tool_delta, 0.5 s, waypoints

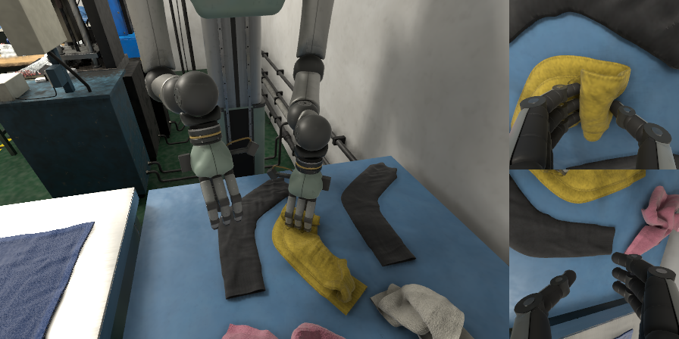R -74 396 366, 14 93 -35, 33 -37 -87, 50, tips 0 -35 145, 23 32 146, 0 33 147, -23 33 146. L 112 516 451, -3 99 -15, 38 14 91, 39, tips 0 30 145, 23 -26 147, 0 -26 147, -23 -25 147. Base. Camera 1378, -1 62 78, 100 2 0

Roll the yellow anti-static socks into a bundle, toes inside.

R500501501500500500501t500499500i500501500m500500500r500500500 L500493503499500500473t500486500i500512500m500513499r500513499 B500500500
